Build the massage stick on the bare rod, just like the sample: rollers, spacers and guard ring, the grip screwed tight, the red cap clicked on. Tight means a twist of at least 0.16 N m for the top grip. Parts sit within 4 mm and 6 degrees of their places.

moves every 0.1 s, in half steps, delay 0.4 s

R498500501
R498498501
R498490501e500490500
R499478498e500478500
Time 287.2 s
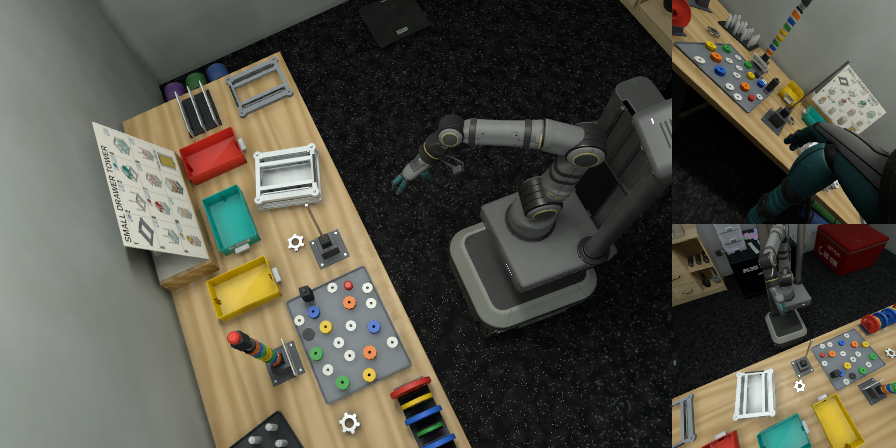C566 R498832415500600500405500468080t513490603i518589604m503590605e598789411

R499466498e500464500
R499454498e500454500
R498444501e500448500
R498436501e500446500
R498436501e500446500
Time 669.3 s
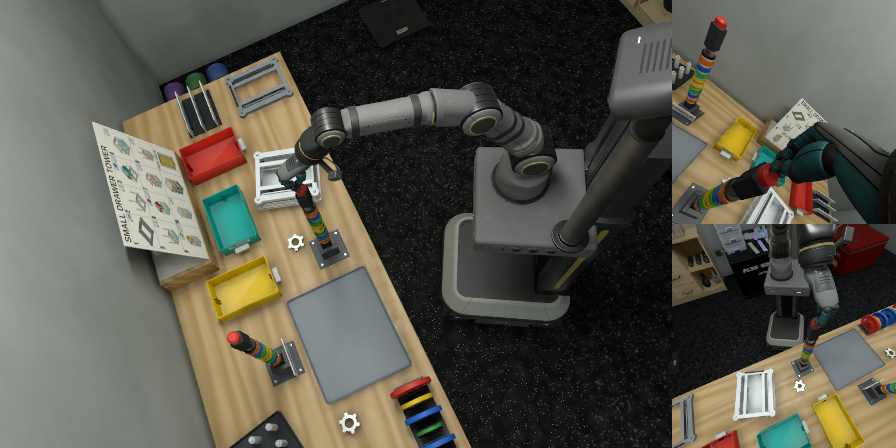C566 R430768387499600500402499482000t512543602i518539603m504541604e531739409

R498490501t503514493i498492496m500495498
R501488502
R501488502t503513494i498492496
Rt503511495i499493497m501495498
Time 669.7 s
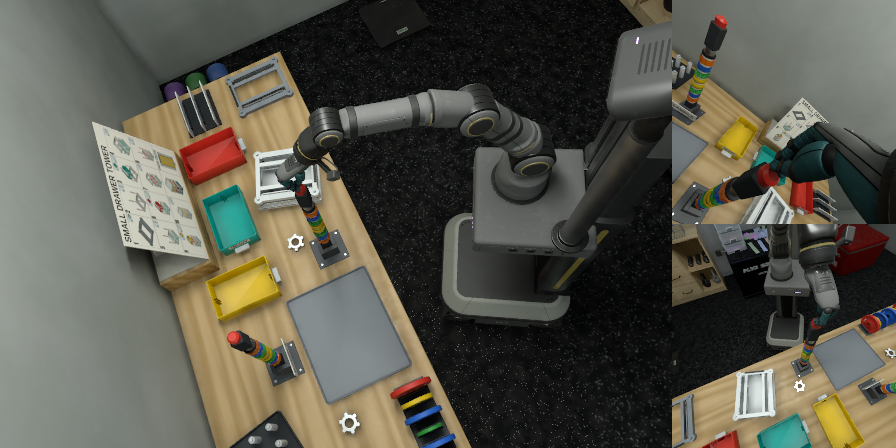C566 R430767387500600500402500482000t512543602i519539604m504541604e530739409

Rt503510496i499494497m501496498
Rt503509496
Rt502507497i499496498m501497498
Rt501501499i499500500m500499500
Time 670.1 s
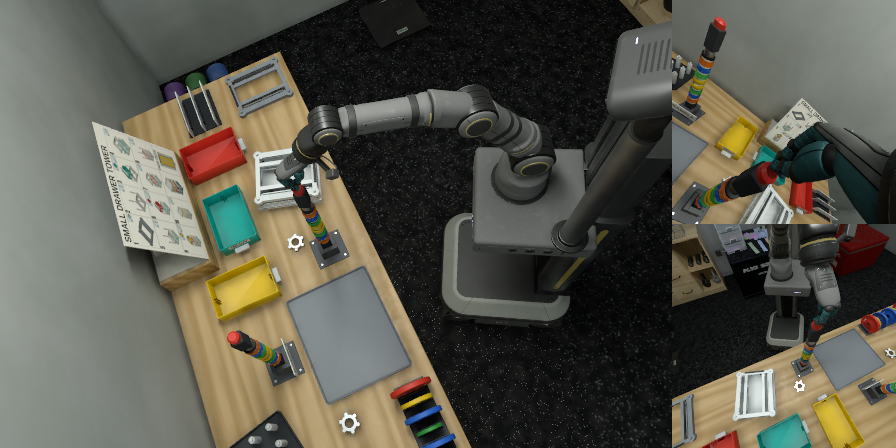C566 R430766387500600500402500482000t511543602i519540604m503541605e529740409

Rt500497500i500502501m500500501
Rm499500500
Ri501500500
Rt500493501i501505501m499505501
Rt499481502i502514502m499515502
Rt499473501i502521502m498522502
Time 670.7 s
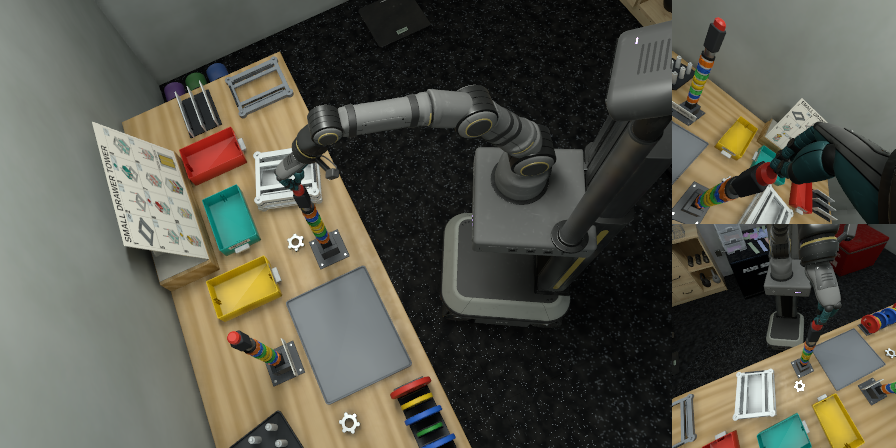C566 R430766387500600500402500482000t511542603i518542605m503542605e529740409

Rt500477500i500518500m500518500
Rt501487500m501511499
Ri498504499m502505499
hold
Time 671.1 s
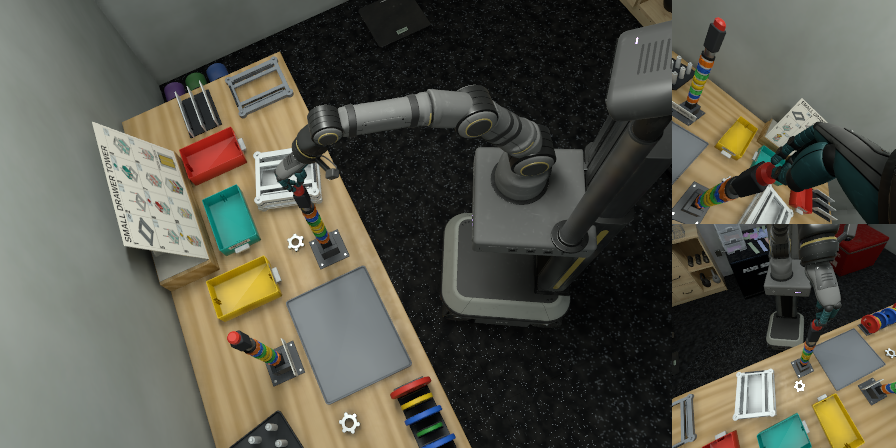C566 R430766387500600500402500482000t511535603i520548606m502546606e529740409

hold
hold
Rt501501500i499499499m500499499
R498506501
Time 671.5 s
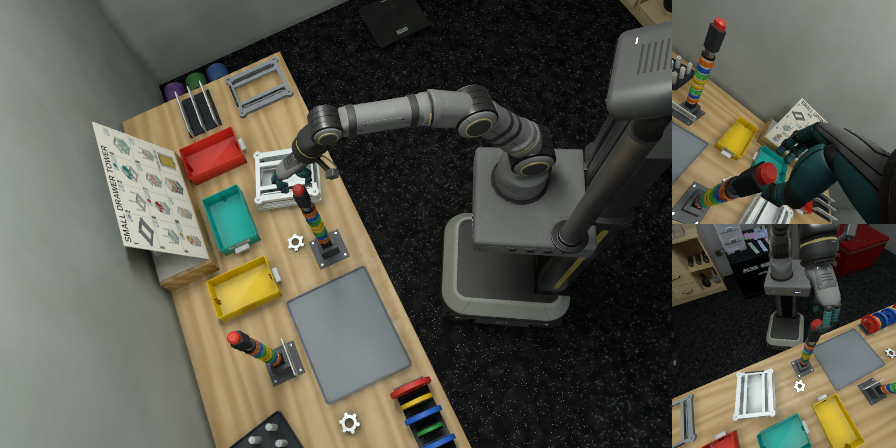C566 R430766387500600500402500482040t511513604i519565606m503565606e529740409

R497516502
R497524502
R497526502
R500522503
R500516503
R500510503
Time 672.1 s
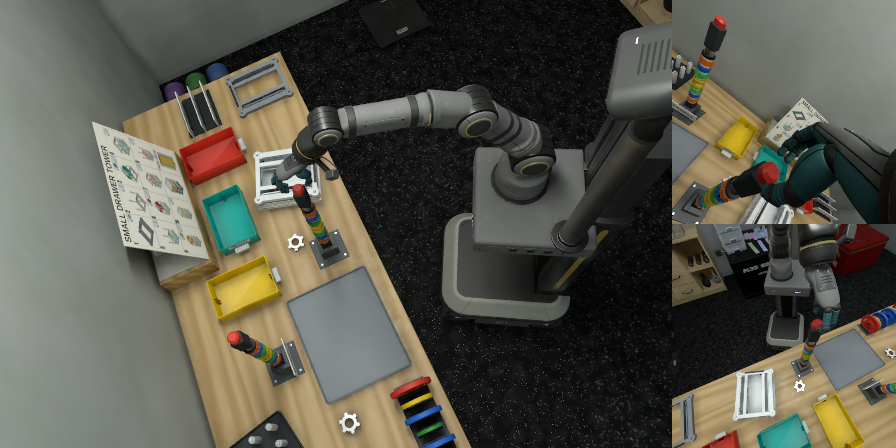C566 R430767387500600500402500482038t512513604i518564605m503564605e529740409

hold
hold
hold
R501500502t500502500i500498500m500499500
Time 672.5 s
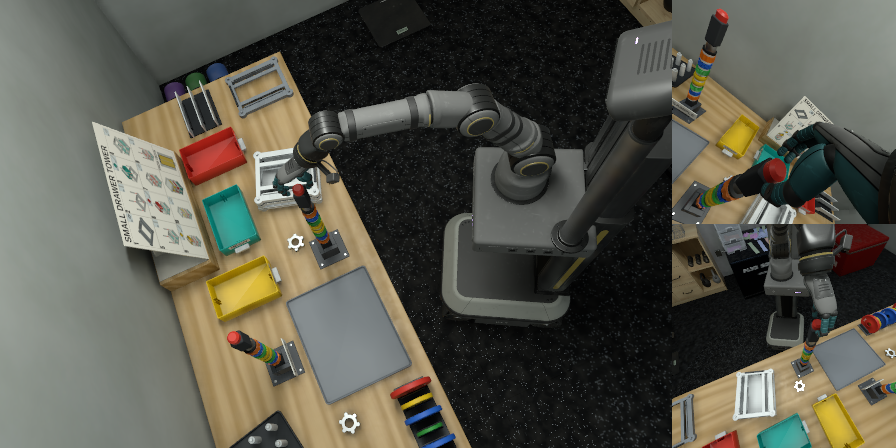C566 R429771387500600500402500482038t512514604i518564605m503564605e530739409

Rt500507500i500493500m500493500
Rt500511500i500489500m500489500
Rt500506501i500495501m500495501
Rt501504500i500498500m501500500
Rt501507498i500496498m500501499
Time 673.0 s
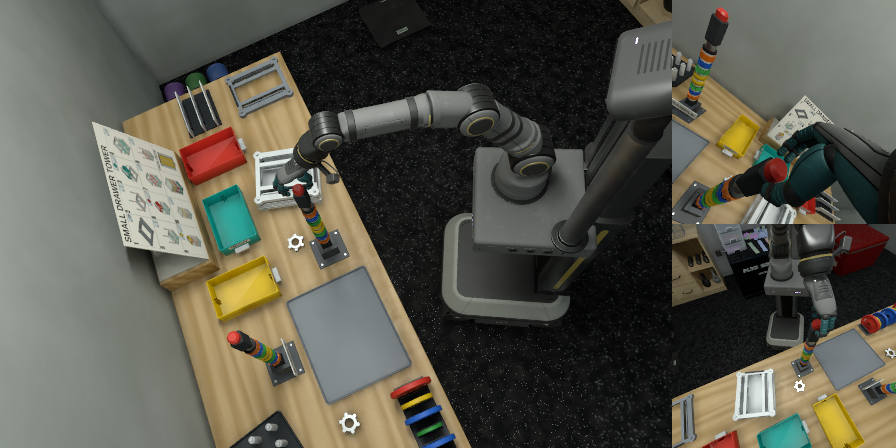C566 R429771387500600500402500482036t512514604i518563605m503564605e530739409

Rt501509498i499494498m500499499
Rt500504499i499496499m500499500
Rt500504499i500495499m500498500
Rt501505499i500494499
Rt501506499
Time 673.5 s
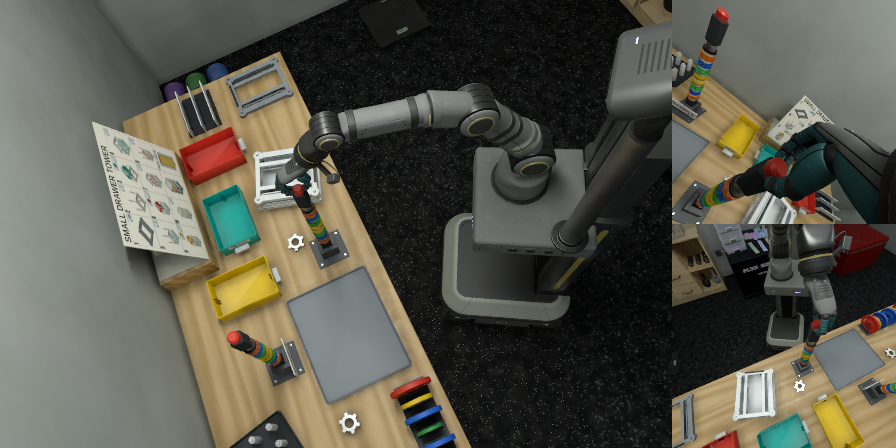C566 R429771387500600500402500482023t512521605i518557606m503557605e530739409

Rt501507499m500498500
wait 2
R498496501
R498494501
R500492503
R501490502
Rt500508498i500494498
Rt500509498i500493498m500497499
